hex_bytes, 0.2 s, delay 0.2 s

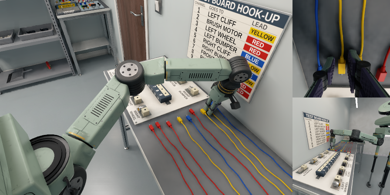R 271 569 555, -10 97 22, -91 0 -42, 22. Base. Camera 593, -3 66 75, 100 4 0

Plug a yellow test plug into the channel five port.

8007FF7FC800800800FFF800800800
